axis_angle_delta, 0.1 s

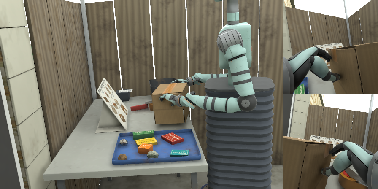R 379 -166 172, 39 71 -58, 85 -4 53, 52, tips 10 7 104, 16 72 105, 3 72 105. L 370 121 171, 43 -69 -58, -84 -9 -53, 51, tips 10 -7 104, 16 -71 105, 3 -71 105. Base. Camera -5 1746 660, 30 -92 -25, -95 -29 -8

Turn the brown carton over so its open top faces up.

right position: 0.8 0.6 0.9; rotation: -0.02 0.98 0.21 10.8; gripper: 5.3; thumb: 0.5 -0.1 0.0; index: 0.2 0.0 0.0; middle: 0.0 0.0 0.0
left position: 0.1 -0.2 0.9; rotation: -0.06 0.99 0.10 10.9; gripper: 5.2; thumb: 0.5 0.1 0.1; index: 0.2 0.0 0.0; middle: 0.0 0.1 0.0
base: 0.0 0.0 0.0
